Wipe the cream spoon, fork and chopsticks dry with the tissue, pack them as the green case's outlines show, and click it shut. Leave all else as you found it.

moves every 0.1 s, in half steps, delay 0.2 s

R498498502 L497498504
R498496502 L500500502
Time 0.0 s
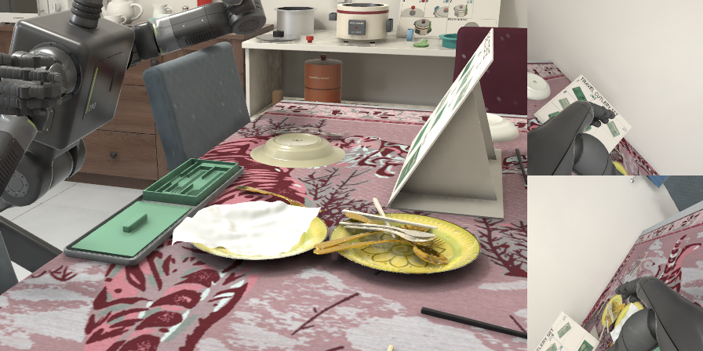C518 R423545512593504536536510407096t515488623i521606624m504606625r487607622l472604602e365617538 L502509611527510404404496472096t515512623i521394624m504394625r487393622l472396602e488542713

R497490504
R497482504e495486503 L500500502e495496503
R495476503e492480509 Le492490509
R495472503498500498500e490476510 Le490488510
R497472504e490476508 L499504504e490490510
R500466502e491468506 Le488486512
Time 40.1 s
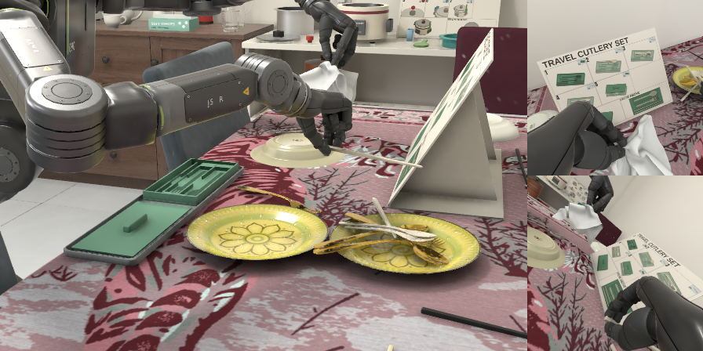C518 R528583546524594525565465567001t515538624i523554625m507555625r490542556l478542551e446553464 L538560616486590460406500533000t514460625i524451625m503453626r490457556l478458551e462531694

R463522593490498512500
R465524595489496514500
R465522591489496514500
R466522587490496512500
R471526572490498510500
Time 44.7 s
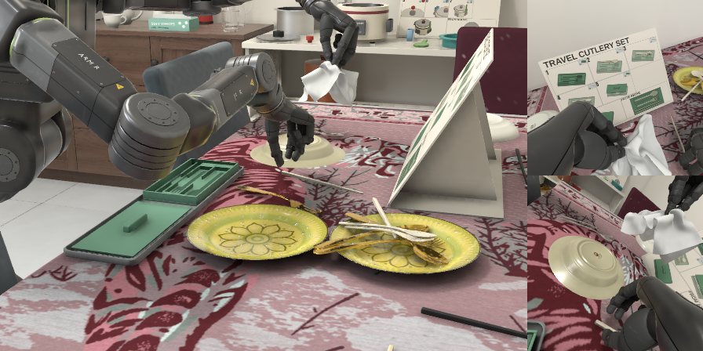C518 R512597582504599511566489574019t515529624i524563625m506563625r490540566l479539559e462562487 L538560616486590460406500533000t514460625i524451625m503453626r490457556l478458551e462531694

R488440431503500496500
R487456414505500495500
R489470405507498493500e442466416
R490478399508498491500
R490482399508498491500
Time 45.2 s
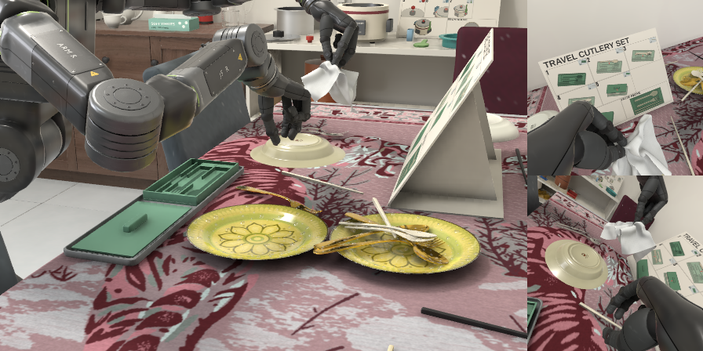C518 R510584563508599514566484574018t515530624i524563625m506563625r490540566l479539559e453554470 L538560616486590460406500533000t514460625i524451625m503453626r490457556l478458551e462531694

R488484396508498491500
R490484399508498491500
R490482399508498491500
R490482397508498491500 L498498500
R490484397508498491500
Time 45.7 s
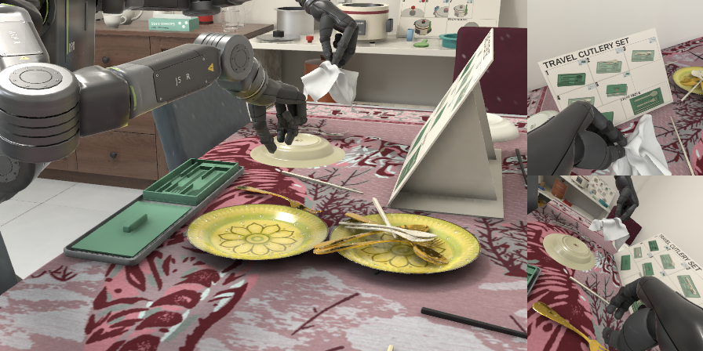C518 R507580536516596521563474573018t515530624i524563625m506563625r490540566l479539559e431544452 L538560616486590460406500533000t514460625i524451625m503453626r490457556l478458551e462531694

R490484399508498491500
R492486421505498493500
R497490461
hold
hold
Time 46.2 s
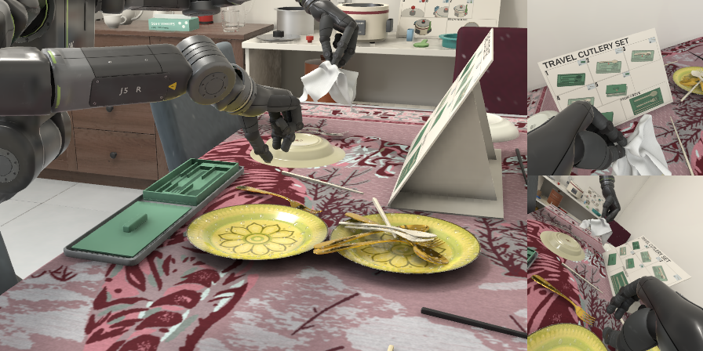C518 R506576515522594526560466573018t515530624i524563625m506563625r490540566l479539559e415535446 L538560615486591460406500533000t514460625i524451625m503453626r490457556l478458551e462531693

R497498504
hold
hold
R495498503
R495500503
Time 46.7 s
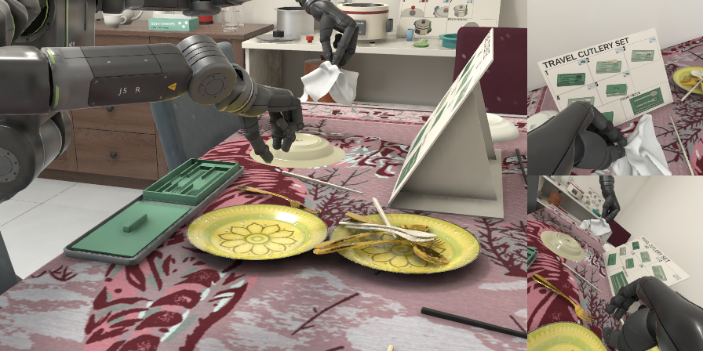C518 R506576515522594526560466573018t515530624i524563625m506563625r490540566l479539559e415535446 L538560616486591460406500533000t514460625i524451625m503453626r490457556l478458551e462531693

hold
hold
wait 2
L476518477510488500500
L456538451520476500500
L444548437524470500500
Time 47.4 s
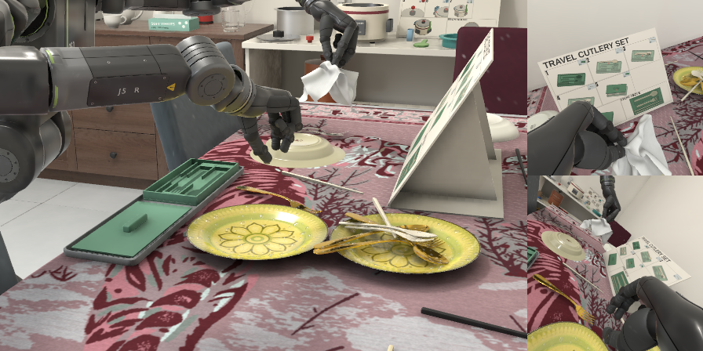C518 R505576515522594526560466573018t515530624i524563625m506563625r490540566l479539559e415535446 L538560615487591460405500532000t514460625i524451625m503453626r490457556l478458551e462531693

L446546438524468500500e531494465
L446546440525468498500
L448546440523470498500
L448548440523470498500
L449548442525470498500
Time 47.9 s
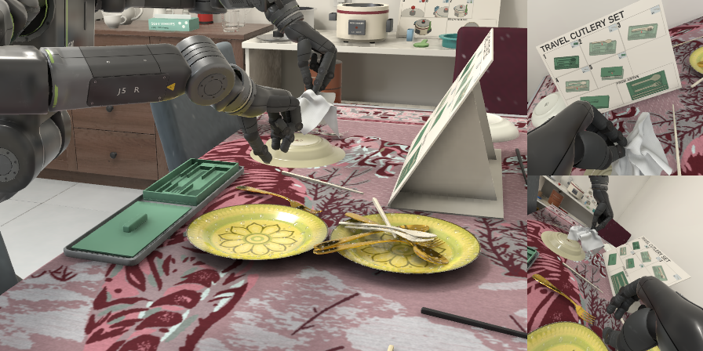C518 R505576515522594526560466573018t515530624i524563625m506563625r490540566l479539559e415535446 L524573600496598479400497505000t515460625i524451625m503453626r490457556l478458551e471531683

L455546447524468500500
L459546454522470500500e540516401
L468550466516480499500e524520425
R497496504 L479554480e507526459
L487558492e499530482
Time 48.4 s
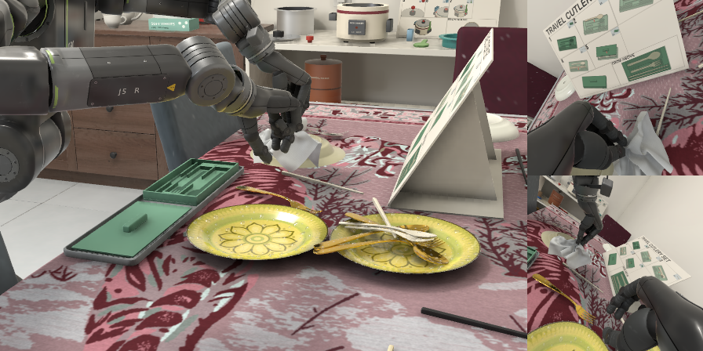C518 R505577515522594526560466573018t515530624i524563625m506563625r490540566l479539559e415535446 L513586587500600498403500478000t515460625i524451625m503453626r490457556l478458551e481536660

L494560499
L498550500
L498540500
L498532502
L500524500
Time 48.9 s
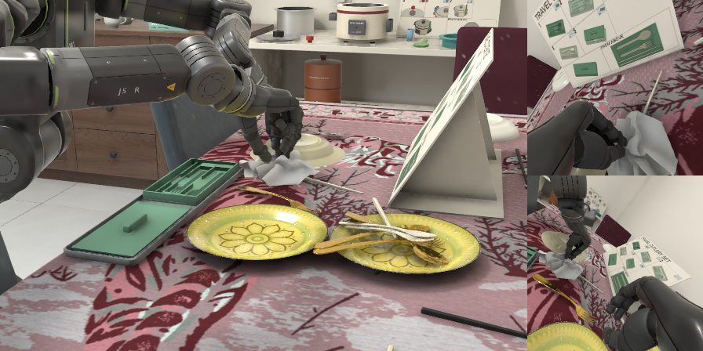C518 R505576515522594526560466573018t515530624i524563625m506563625r490540566l479539559e415535446 L511600585500600500403500476000t515460625i524451625m503453626r490457556l478458551e480543658

L512512492
L524508480
L536502470
L543502463e510494455
L547502462e511492451
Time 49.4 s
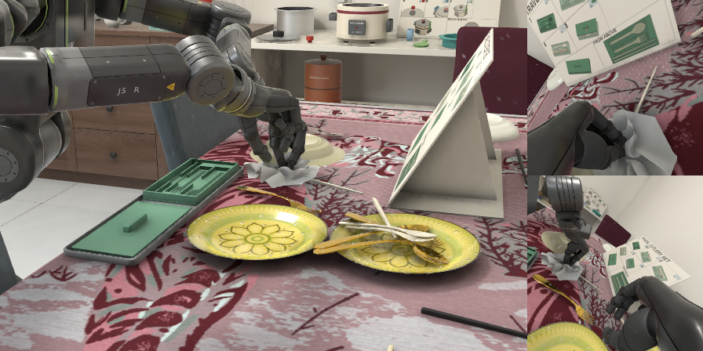C518 R505576515522594526560466573018t515530624i524563625m506563625r490540566l479539559e415535446 L515605582500600500403500476000t515460625i524451625m503454625r490457556l478458551e481545653

L548502460
L548502460
L548502460
L548502460
L548502460
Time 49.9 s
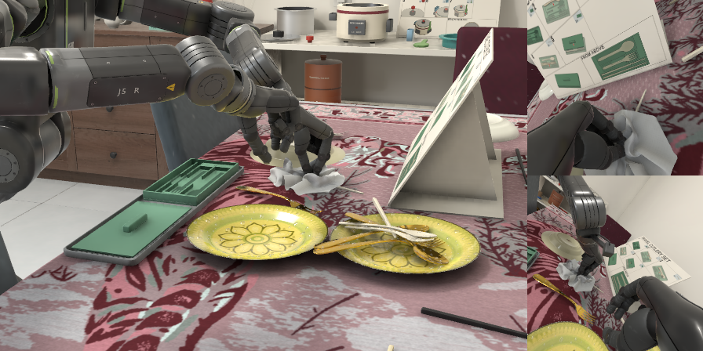C518 R505576515522594526560466573018t515530624i524563625m506563625r490540566l479539559e415535446 L527606571500600500403500476000t515460625i524451625m503454625r490457556l478458551e483544640

L546502461
L546502461
L548502460
L541502465
L510500490e498494479
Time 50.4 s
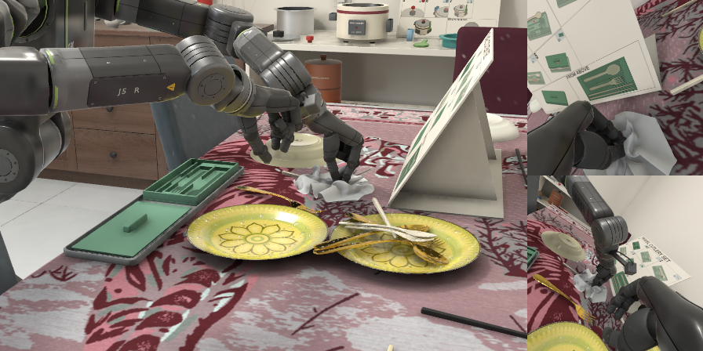C518 R505576515522594526560466573018t515530624i524563625m506563625r490540566l479539559e415535446 L540606560499600500403500476000t515460625i524451625m503454625r490457556l478458551e482544624

L476500520
L456500539
L451500546
L447500545
L448500543
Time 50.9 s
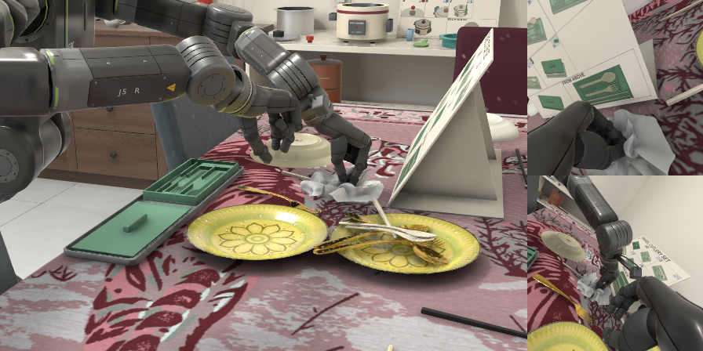C518 R505576515522594526560466573018t515530624i524563625m506563625r490540566l479539559e415535446 L538606562500600500403500476000t515460625i524451625m503454625r490457556l478458551e482544630

L448500543e501500553
L452500542e500498547
L468500529
hold
L495502503
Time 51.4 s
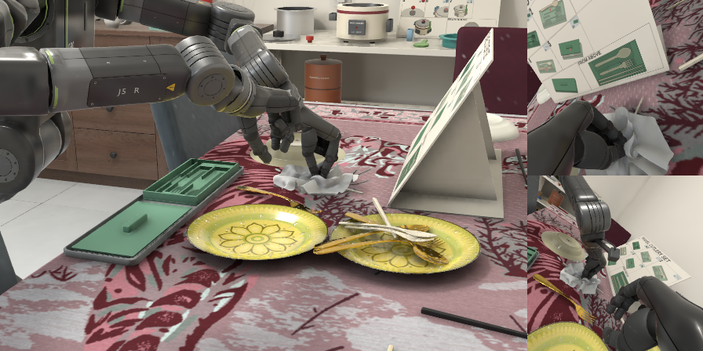C518 R505576515522594526560466573018t515530624i524563625m506563625r490540566l479539559e415535446 L526605572501600500403501476000t515460625i524451625m503454625r490457556l478458551e482544643

hold
hold
hold
L476500518
L457500535
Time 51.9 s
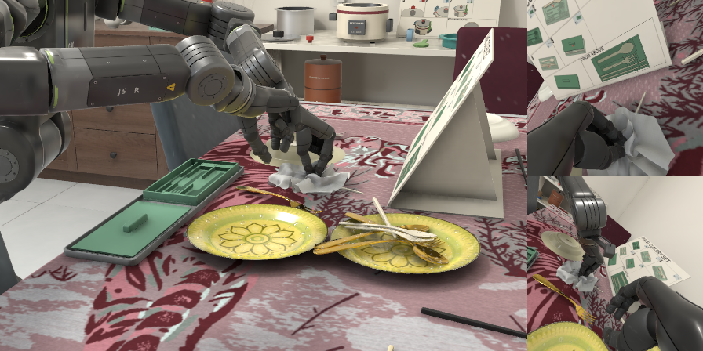C518 R505576515522594526560466573018t515530624i524563625m506563625r490540566l479539559e415535446 L526606573500600500403500476000t515460625i524451625m503454625r490457556l478458551e482544643

L449500546
L449500546
L454502539e493498537
L469502527
L500502500
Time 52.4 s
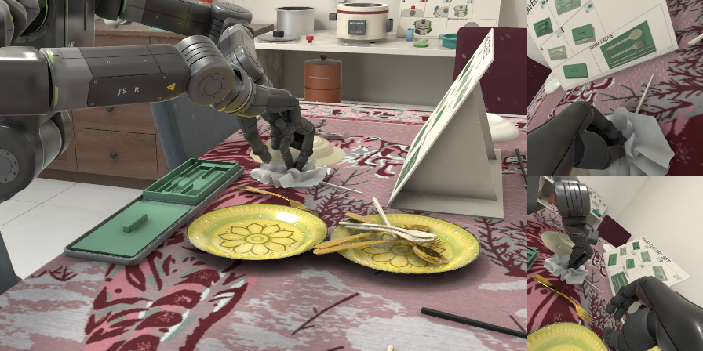C518 R505576515522594526560466573018t515530624i524563625m506563625r490540566l479539559e415535446 L515605582501600499403501476000t515460625i524451625m503454625r490457556l478458551e481545654

L529502477
L543502463
L548502460
L550502460
L548502460
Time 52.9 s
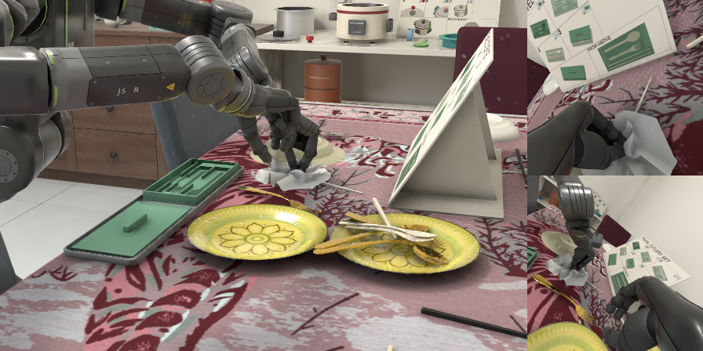C518 R505576515522594526560466573018t515530624i524563625m506563625r490540566l479539559e415535446 L521605576500600500403500476000t515460625i524451625m503454625r490457556l478458551e482545648

L548502460e504494446
L548502458
L548502460
L548502460
L548502460
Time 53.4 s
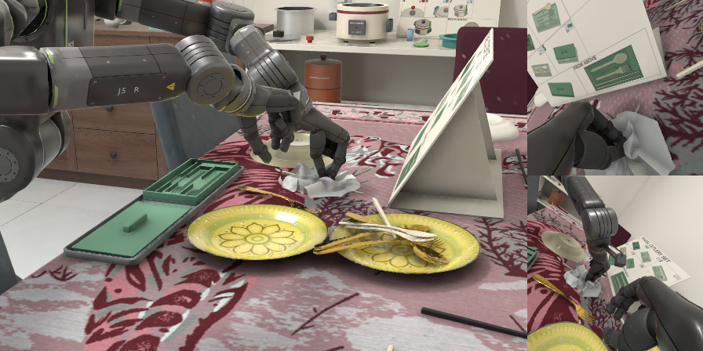C518 R505576515522594526560466573018t515530624i524563625m506563625r490540566l479539559e415535446 L534606565500600500403500476000t515460625i524451625m503454625r490457556l478458551e483544633

L546500461
L536494468
L526486478
L514472488
L505458497
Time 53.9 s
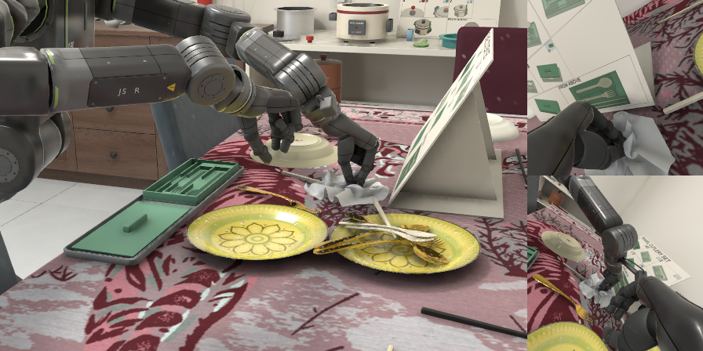C518 R505577515522594526560466573018t515530624i524563625m506563625r490540566l479539559e415535446 L545605556499600500403499476000t515460625i524451625m503454625r490457556l478458551e481543619

L498440502e509466506
L497426504
L499410504
L499404508
L495412528496506501500
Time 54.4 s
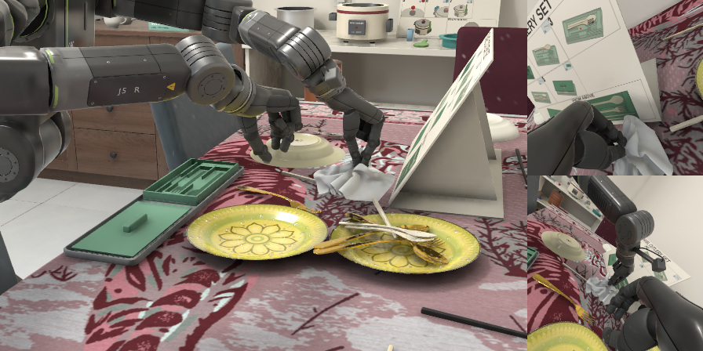C518 R505576515522594526560466573018t515530624i524563625m506563625r490540566l479539559e415535446 L546589556500600500403500476000t515460625i524451625m503454625r490457556l478458551e483535620

L490428553489514502500e515468586
L490448581484520501500e508484627
L487462597480526500500e497500644
L485470605477528502500e481508649
L485472607477528502500e468510643
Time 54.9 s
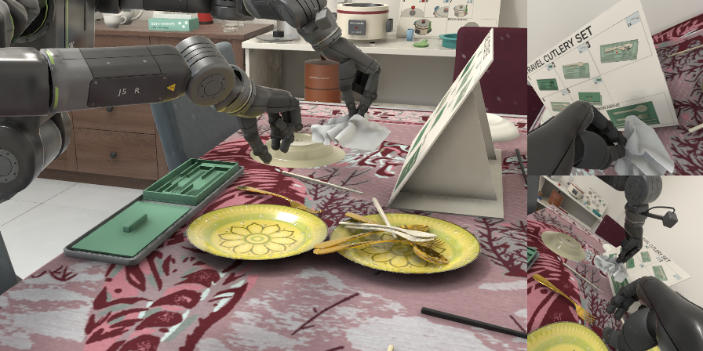C518 R505576515522594526560466573018t515530624i524563625m506563625r490540566l479539559e415535446 L544572570499599490401498490000t515460625i524451625m503454625r490457556l478458551e485529645

L487470609477528502500
L485472607477528502500
L487472605477528502500
L487474605477528502500
L487472605477528502500
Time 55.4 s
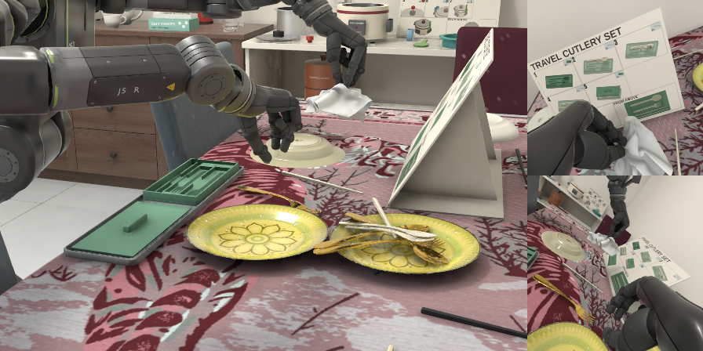C518 R505576515522594526560466573018t515530624i524563625m506563625r490540566l479539559e415535446 L540565597493595471401498515000t515460625i524451625m503454625r490457556l478458551e473532679

L488474601480526500500e443504569
L493482564488518500500
L496490524
hold
hold
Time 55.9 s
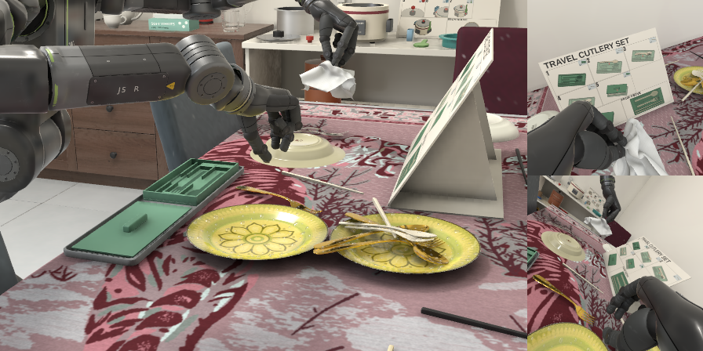C518 R505576515522594526560466573018t515530624i524563625m506563625r490540566l479539559e415535446 L538560616486591460406501533000t515460625i524451625m503453625r490457556l478458551e463533693

hold
hold
hold
L497500504
hold
hold
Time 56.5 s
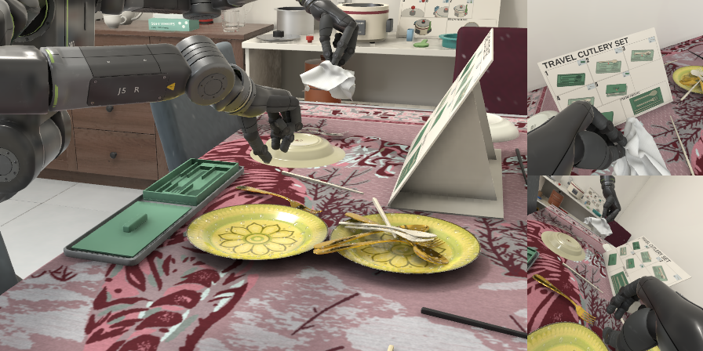C518 R505576515522594526560466573018t515530624i524563625m506563625r490540566l479539559e415535446 L538560616486591460406500533000t515460625i524451625m503453625r490457556l478458551e462533693

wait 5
Le500490502
Le499474506
Le499466506
Le499464506
Le499466504
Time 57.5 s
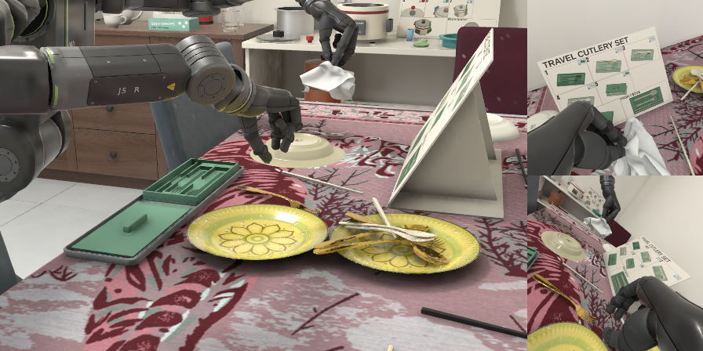C518 R505576515522594526560466573018t515530624i524563625m506563625r490540566l479539559e415535446 L538560616486591460406500533000t515460625i524451625m503453625r490457556l478458551e462529694

hold
hold
hold
hold
hold
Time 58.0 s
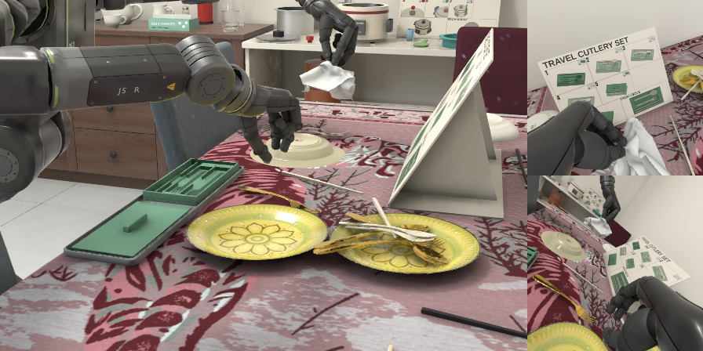C518 R505576515522594526560466573018t515530624i524563625m506563625r490540566l479539559e415535446 L538560616486591460406500533000t515460625i524451625m503453625r490457556l478458551e462525695

L478518478508488501500
L457536456518476501500
L447544442523472498500
L447544442523470498500e531486465
L449544442523470498500
L449544442523470498500
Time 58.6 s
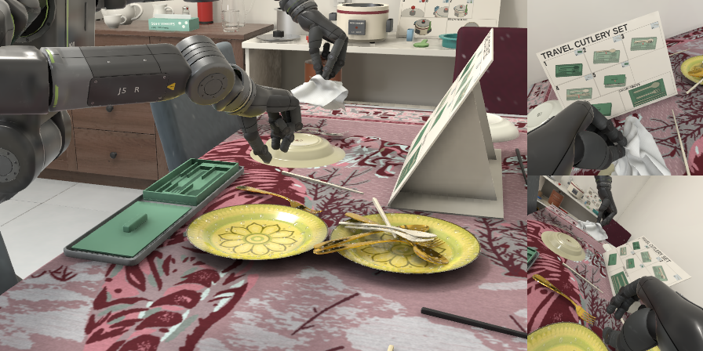C518 R505576515522594526560466573018t515530624i524563625m506563625r490540566l479539559e415535446 L530568607492595470402497518000t515460625i524451625m503454625r490457556l478458551e465522691

L449544442522470500500
L451544445522470500500
L452544449523472498500
L456544451523472498500
L466546463516478499500e531514416
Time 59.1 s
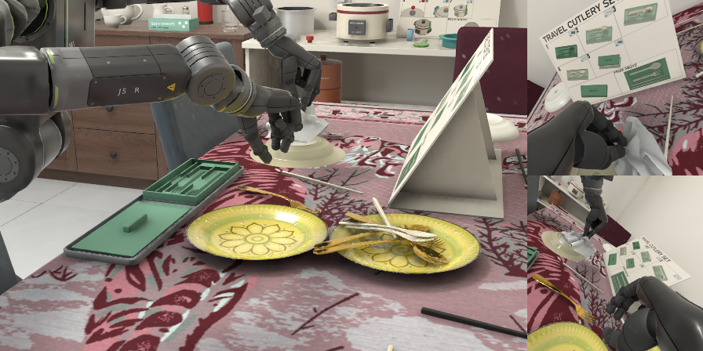C518 R505576515522594526560466573018t515530624i524563625m506563625r490540566l479539559e415535446 L517580593498599489401497490000t515460625i524450625m503454625r490457556l478458551e478524671

L474548475510486500500
L484554487506494501500
L491556494
L496552499
L498544502
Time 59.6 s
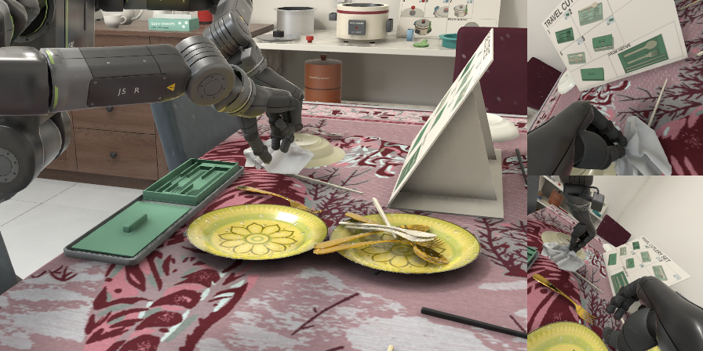C518 R505576515522594526560466573018t515530624i524563625m506563625r490540566l479539559e415535446 L511593586500600500403500476000t515460625i524450626m503454625r490457556l478458551e482531657

L498536502
L498528502e499512496
L500522502e501506496
L500518502
L498510502
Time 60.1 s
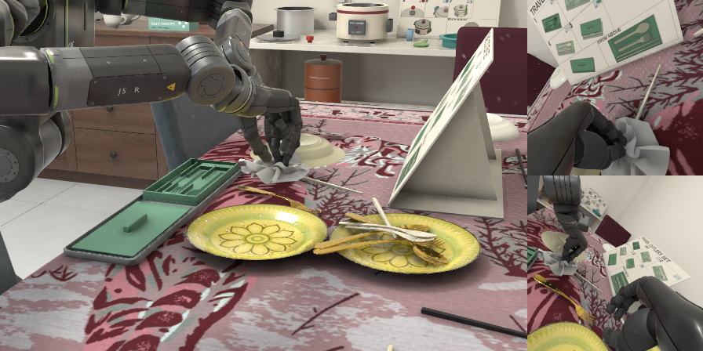C518 R505576515522594526560466573018t515530624i524563625m506563625r490540566l479539559e415535446 L511604585500600500403500476000t515460625i524450626m503454625r490457556l478458551e482535656

hold
hold
hold
hold
L510502492
L524502480
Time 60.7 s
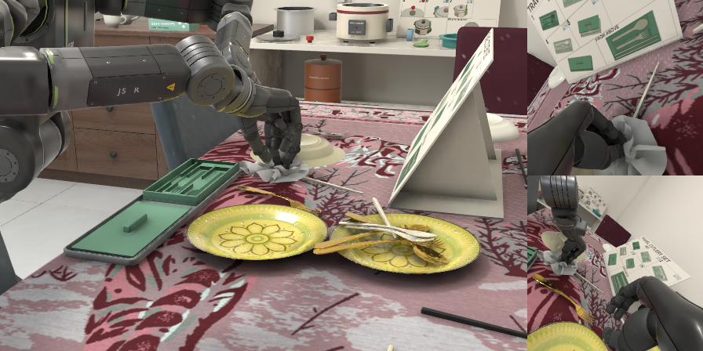C518 R505576515522594526560466573018t515530624i524563625m506563625r490540566l479539559e415535446 L511605585500600500403500476000t515460625i524450625m503454625r490457556l478458551e482536656

L529504475
L529504475
L529504477
L529504477
L519504483
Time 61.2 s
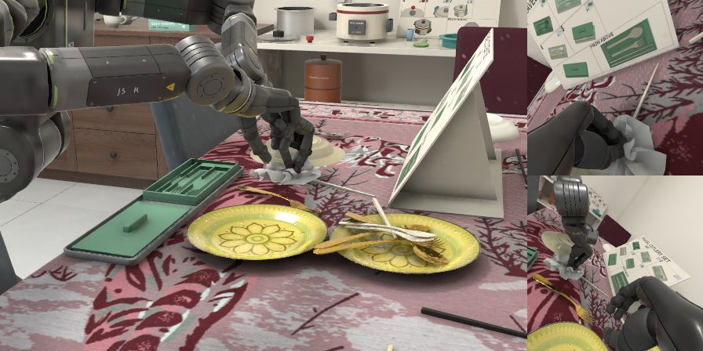C518 R505576515522594526560466573018t515530624i524563625m506563625r490540566l479539559e415535446 L518605579500600500403500476000t515460625i524451625m503454625r490457556l478458551e483537650

hold
L490504508
L478504520e497496518
L468504529
L464504530
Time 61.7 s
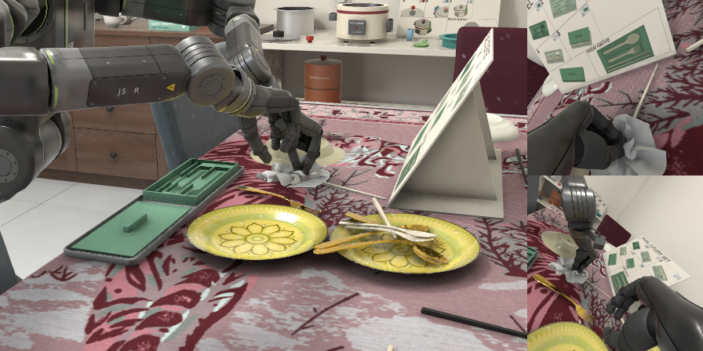C518 R505576515522594526560466573018t515530624i524563625m506563625r490540566l479539559e415535446 L519605578500600500403500476000t515460625i524450626m503454625r490457556l478458551e483537649

L464504530
L469498527
L481496517
L493498505
L510498492
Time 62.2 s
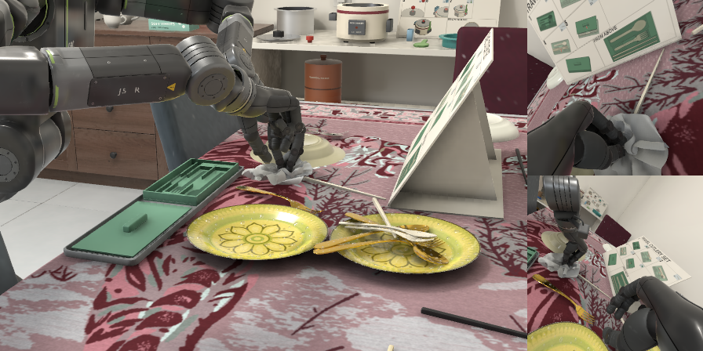C518 R505576515522594526560466573018t515530624i524563625m506563625r490540566l479539559e415535446 L511606585500600500403500476000t515460625i524450626m503454625r490457556l478458551e482537656

L522498482
L529498477
L529498475e507496471
L529498477e507494471
L529496477
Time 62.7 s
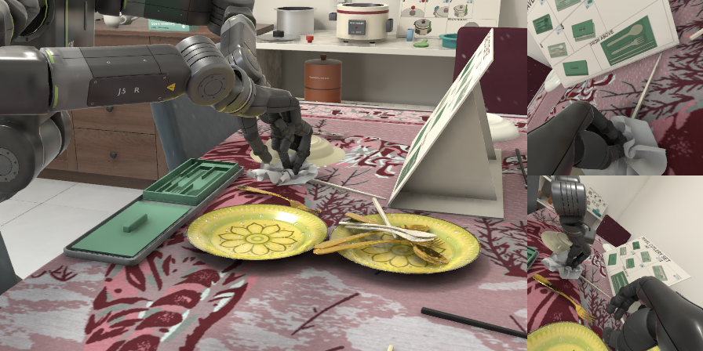C518 R505576515522594526560466573018t515530624i524563625m506563625r490540566l479539559e415535446 L517606580499600500403499476000t515460625i524450626m503454625r490457556l478458551e483537650

L529498477
L529498477
L529500477
L529498477
L527498476
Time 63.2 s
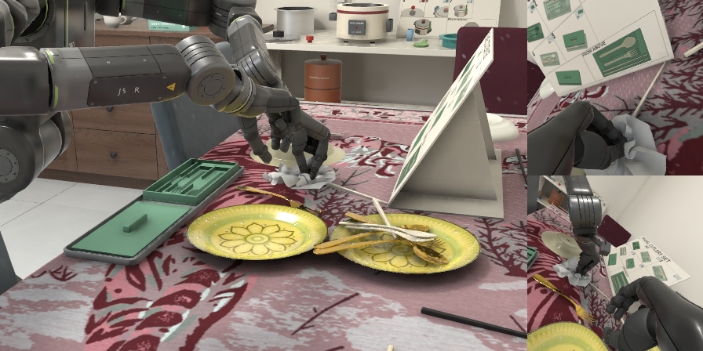C518 R505576515522594526560466573018t515530624i524563625m506563625r490540566l479539559e415535446 L525606574499600500403499476000t515460625i524450626m503454625r490457556l478458551e484537643

L529498477
L529500475
L529498477
L529498477
L529498477
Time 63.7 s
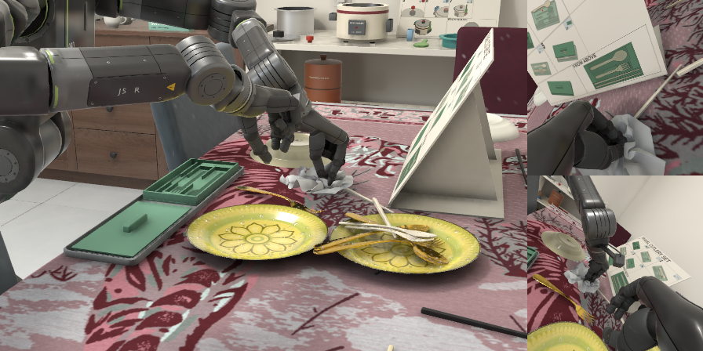C518 R505576515522594526560466573018t515530624i524563625m506563625r490540566l479539559e415535446 L533607567499600500403499476000t515460625i524450626m503454625r490457556l478458551e484538634

L527498476
L527498476e490520464
L529500477e489526461
L529500477e487524457
L529498477
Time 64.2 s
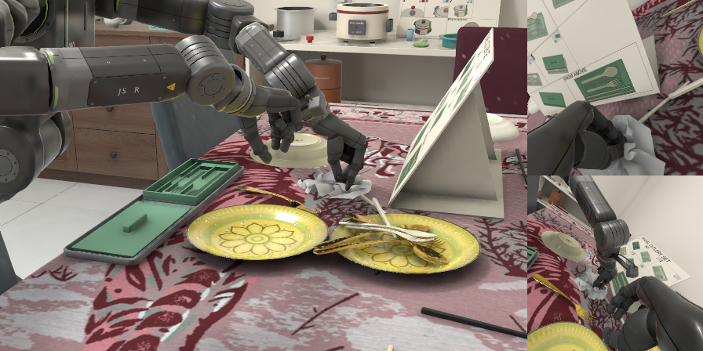C518 R505576515522594526560466573018t515530624i524563625m506563625r490540566l479539559e415535446 L541607560499600500403499476000t515460625i524450626m503454625r490457556l478458551e482542625

L524500480
L505500497
L486498512
L485498516
hold
